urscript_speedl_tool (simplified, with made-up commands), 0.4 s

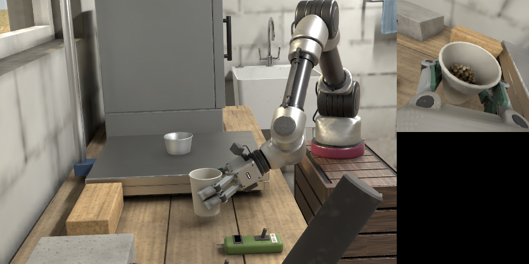R -6 497 1261, -89 43 -13, -15 0 99, 74. Camera 528, -1 26 97, 100 4 0

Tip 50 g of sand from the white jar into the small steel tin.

speedl(in_tool([0.187, 0.121, -0.064, -0.16, -0.01, 0.07]), a=5)
rq_move(96)
